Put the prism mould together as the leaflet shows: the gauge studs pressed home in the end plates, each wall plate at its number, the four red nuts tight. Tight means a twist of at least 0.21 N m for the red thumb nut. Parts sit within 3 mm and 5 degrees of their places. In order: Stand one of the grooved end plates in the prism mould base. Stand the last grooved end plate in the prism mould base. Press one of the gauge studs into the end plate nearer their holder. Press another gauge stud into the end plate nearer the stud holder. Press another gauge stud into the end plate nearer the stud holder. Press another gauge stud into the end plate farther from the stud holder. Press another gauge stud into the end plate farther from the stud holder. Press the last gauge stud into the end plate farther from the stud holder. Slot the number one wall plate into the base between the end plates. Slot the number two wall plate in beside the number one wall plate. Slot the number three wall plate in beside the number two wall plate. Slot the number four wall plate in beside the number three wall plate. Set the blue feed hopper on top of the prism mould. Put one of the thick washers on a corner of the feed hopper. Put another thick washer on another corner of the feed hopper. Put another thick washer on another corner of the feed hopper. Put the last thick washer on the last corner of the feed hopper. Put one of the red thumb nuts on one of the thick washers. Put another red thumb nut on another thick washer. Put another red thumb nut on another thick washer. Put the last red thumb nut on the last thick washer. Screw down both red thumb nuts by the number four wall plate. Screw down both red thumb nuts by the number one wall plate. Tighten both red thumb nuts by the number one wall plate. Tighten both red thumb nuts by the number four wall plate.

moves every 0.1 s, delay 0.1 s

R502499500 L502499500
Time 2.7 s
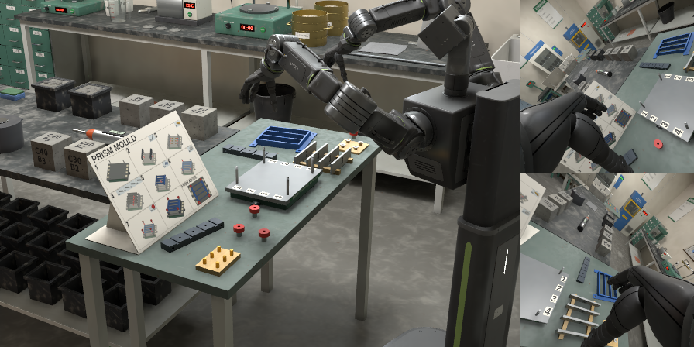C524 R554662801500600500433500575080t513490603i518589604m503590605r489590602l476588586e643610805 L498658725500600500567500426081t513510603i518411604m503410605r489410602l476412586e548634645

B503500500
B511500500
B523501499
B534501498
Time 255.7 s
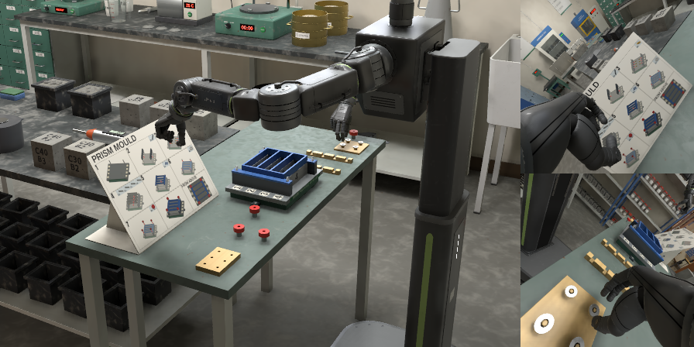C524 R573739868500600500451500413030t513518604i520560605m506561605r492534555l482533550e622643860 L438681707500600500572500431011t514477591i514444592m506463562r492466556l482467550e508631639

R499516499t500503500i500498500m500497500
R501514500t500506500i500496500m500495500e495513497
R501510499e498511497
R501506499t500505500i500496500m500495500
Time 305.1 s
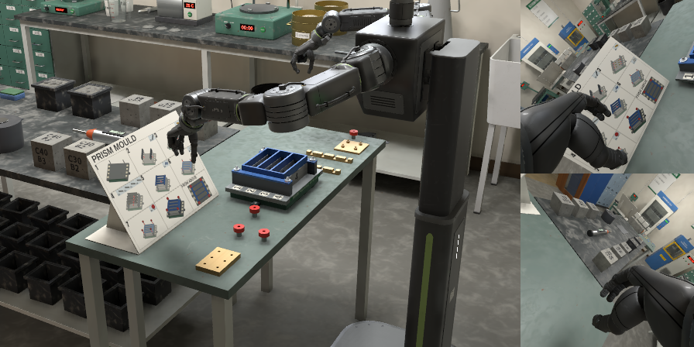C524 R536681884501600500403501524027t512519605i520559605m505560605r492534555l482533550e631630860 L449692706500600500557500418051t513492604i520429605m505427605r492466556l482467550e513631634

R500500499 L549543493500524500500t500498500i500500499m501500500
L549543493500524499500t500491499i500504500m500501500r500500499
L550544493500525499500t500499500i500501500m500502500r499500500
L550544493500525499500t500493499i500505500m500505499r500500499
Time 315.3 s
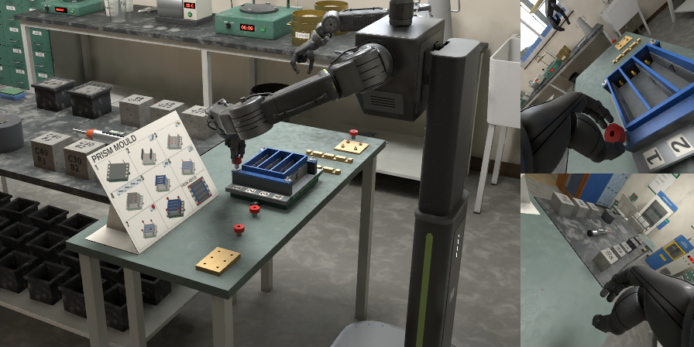C524 R536681884501600499403501524027t512519605i520559605m505560605r492534555l482533550e631630860 L478718775499600501464501407034t515484605i520438606m504439605r492464547l481465544e491654686

L501488499r500501504l501502504
Ll501501503
Lm500499500r500500502l501501503
hold
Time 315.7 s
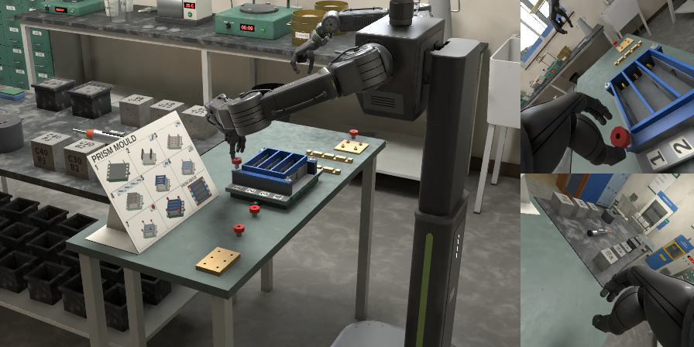C524 R536681884501600499403501524027t512519605i520559605m505560605r492534555l482533550e631630860 L478715775499600501464501407044t513489605i520432605m505433605r492466552l482467548e490651685

Lr500500502
Lr500500502l500500501
L502498496
L504495490r500500502
L507491479500499500500
L512487466500498499500
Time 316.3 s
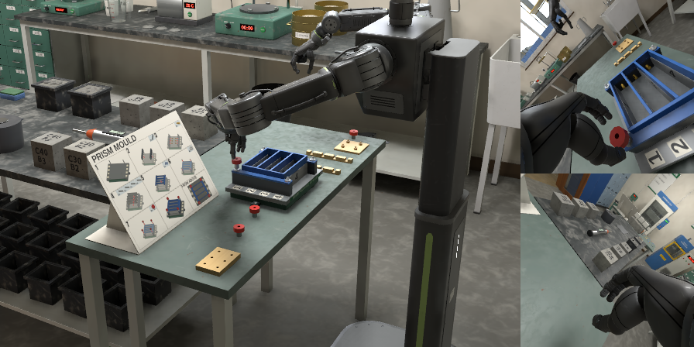C524 R536681884501600499403501524027t512519605i520559605m505560605r492534555l482533550e631630860 L479714772499600501464501407045t513489605i520432605m505432605r492466555l482467550e490651682

L516487454500497499500
L519489446500496499500
L520499444499496499500
L519511447499496499500
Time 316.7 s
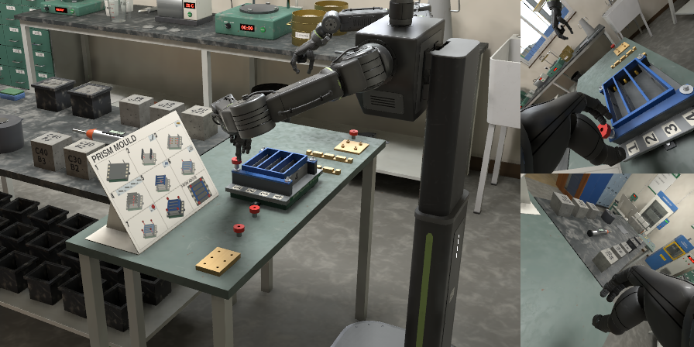C524 R536681884501600499403501524027t512519605i520559605m505560605r492534555l482533550e631630860 L484710756499600501468501405045t513489605i520432605m505432605r492466556l482467550e493647665

L517526454499497499500
L514540461499497499500
L512549468499497499500e511509486
L510552472499496499500
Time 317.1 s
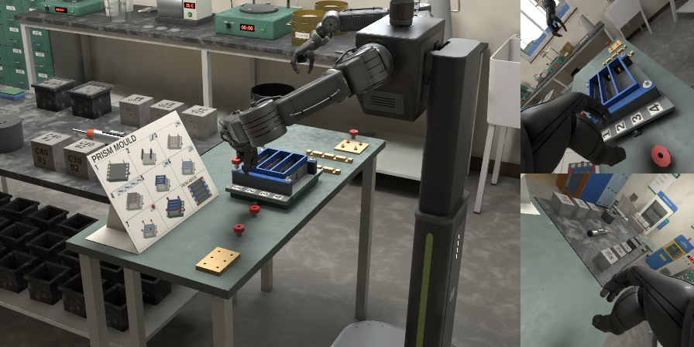C524 R536681884501600499403501524027t512519605i520559605m505560605r492534555l482533550e630630860 L489722743500600500472500404045t513489605i520432605m505432605r492466556l482467550e499648655

L509546477
L507536482500497500500
L505523489
L503512494
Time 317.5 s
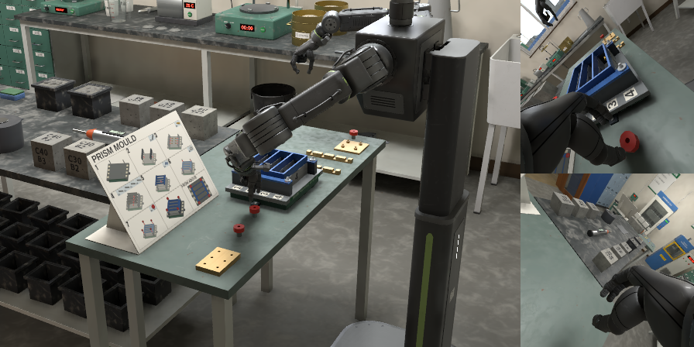C524 R536681884501600500403501524027t512519605i520559605m505560605r492534555l482533550e630630860 L491735736500600500475500403045t513489605i520432605m505432605r492466556l482467550e501652654

L501504498500500500500
L501501499
hold
hold
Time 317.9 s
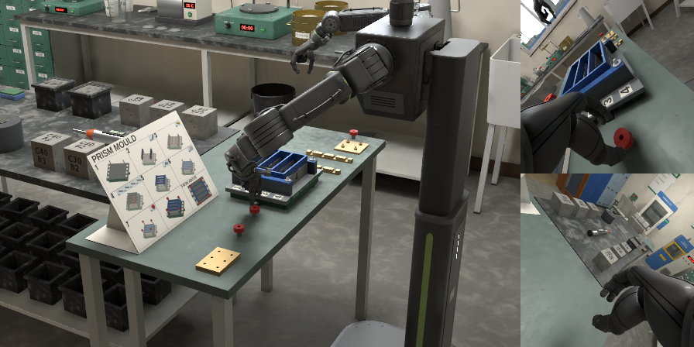C524 R536681884501600499403501524027t512519605i520559605m505560605r492534555l482533550e630630860 L491736736501600500475500403045t513489605i520432605m505432605r492466556l482467550e501653654

R501499499 L501504499
L501509499
L501516499
L501519499t500497500i500503500m500503500
L500517499t500495500i500505500m500505500
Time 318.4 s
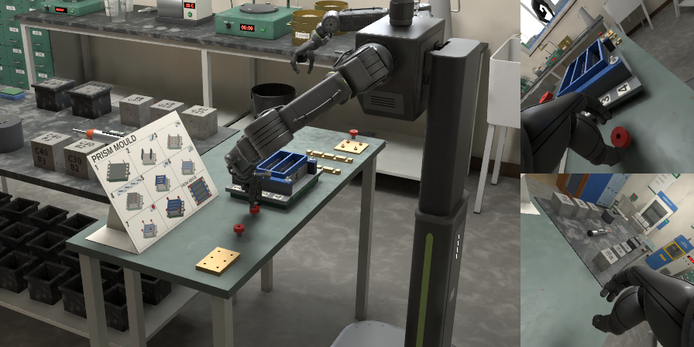C524 R536681884501600500403501524027t512519605i520559605m505560605r492534555l482533550e630630860 L492740736501600500475500403045t513489605i520432605m505432605r492466556l482467550e502655655

L501513499i500505500m500505500
L500507499t500495500i500505500m500505500
Lt500495500i500505500m500505500
Lt500495500i500505500m500505500
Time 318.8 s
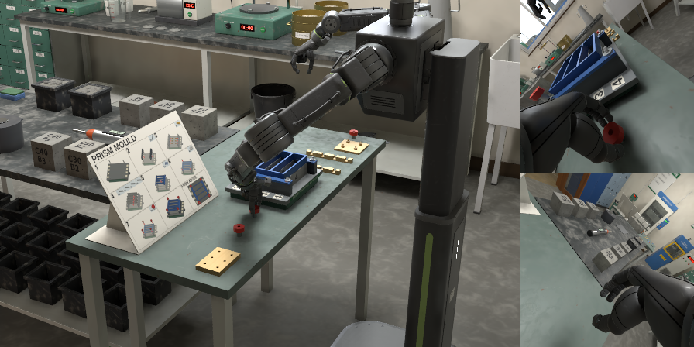C524 R536681884501600500403501524027t512519605i520559605m505560605r492534555l482533550e630630860 L492744736501600500475500403033t513484605i520439605m505439605r492466556l482467550e502657656

Lt499495500i500505500m500505500
Lt499498500i500506500m500505500
Lt500496499i500502499m500501499
Lt501491498i500503499m500502499r500500498l500500499
